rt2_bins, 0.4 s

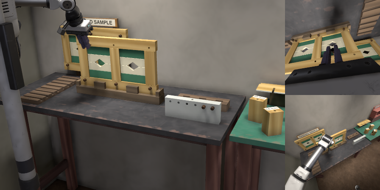R 734 37 261, 40 0 -91, 0 100 0, 11. Base. Camera -528 -890 630, 82 43 -37, 45 -89 -4

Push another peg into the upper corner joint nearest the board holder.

0 140 178 135 129 130 128 254 128 128 128
